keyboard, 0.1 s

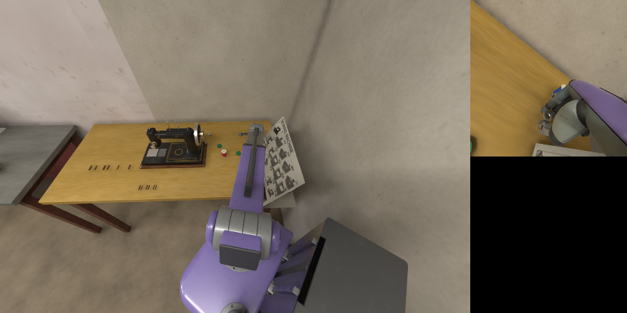R 107 831 784, 0 100 0, 6 0 100, 10, tips 16 35 121, 24 61 122, 7 60 123, -8 28 68, -16 30 59. Base. Head -55 52. Camera 1670, 0 79 61, 100 0 0

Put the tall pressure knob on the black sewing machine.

> r2 x10 index -1 -1 0 middle -1 -1 0 little 0 1 -1
